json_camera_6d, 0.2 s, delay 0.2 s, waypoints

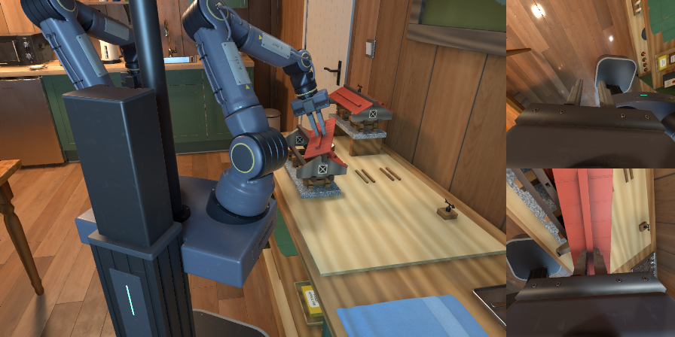R 212 -118 1068, 37 87 32, 89 -24 -39, 11. L -388 -217 1189, 1 90 44, 93 15 -33, 29. Base. Camera 610, -1 -90 -44
{"right": {"position": [0.212, -0.118, 1.068], "rotation": [0.260, -0.429, 0.865, 0.890, -0.241, -0.387], "gripper": 0.011}, "left": {"position": [-0.388, -0.217, 1.189], "rotation": [0.362, -0.418, 0.833, 0.932, 0.149, -0.330], "gripper": 0.029}, "base": [0.000, 0.000, 0.000]}

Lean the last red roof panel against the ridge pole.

{"right": {"position": [0.186, -0.150, 1.100], "rotation": [0.102, -0.442, 0.891, 0.895, -0.350, -0.276], "gripper": 0.000}, "left": {"position": [-0.387, -0.217, 1.189], "rotation": [0.373, -0.418, 0.829, 0.928, 0.155, -0.340], "gripper": 0.029}, "base": [0.000, 0.000, -0.001]}
